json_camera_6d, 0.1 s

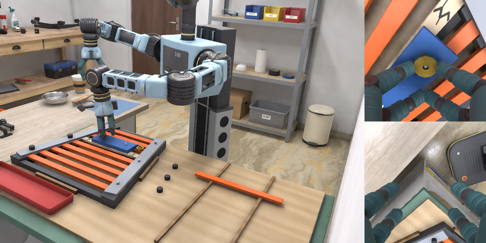R -405 -205 1486, -4 93 38, 97 -6 25, 60, tips 19 -38 131, 19 38 131, -19 37 131, -19 -38 131. L -277 44 1225, 6 92 39, -16 -38 91, 19, tips 18 18 129, 19 -17 130, -19 -5 125, -19 4 125. Base. Camera 587, 4 -92 -38
{"right": {"position": [-0.405, -0.205, 1.486], "rotation": [-0.254, -0.373, 0.892, 0.966, -0.058, 0.251], "gripper": 0.060, "thumb": [0.019, -0.038, 0.131], "index": [0.019, 0.038, 0.131], "middle": [-0.019, 0.037, 0.131], "ring": [-0.019, -0.038, 0.131]}, "left": {"position": [-0.277, 0.044, 1.225], "rotation": [-0.984, 0.120, -0.128, -0.165, -0.378, 0.911], "gripper": 0.019, "thumb": [0.018, 0.018, 0.129], "index": [0.019, -0.017, 0.130], "middle": [-0.019, -0.005, 0.125], "ring": [-0.019, 0.004, 0.125]}, "base": [0.000, 0.000, 0.000]}

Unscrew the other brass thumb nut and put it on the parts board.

{"right": {"position": [-0.406, -0.205, 1.486], "rotation": [-0.254, -0.374, 0.892, 0.966, -0.059, 0.250], "gripper": 0.060, "thumb": [0.019, -0.038, 0.131], "index": [0.019, 0.038, 0.132], "middle": [-0.019, 0.038, 0.131], "ring": [-0.019, -0.038, 0.131]}, "left": {"position": [-0.285, 0.039, 1.233], "rotation": [-0.670, 0.341, -0.659, -0.742, -0.284, 0.607], "gripper": 0.004, "thumb": [0.019, -0.020, 0.104], "index": [0.019, 0.032, 0.081], "middle": [-0.019, 0.031, 0.089], "ring": [-0.019, -0.032, 0.089]}, "base": [0.000, 0.000, 0.000]}
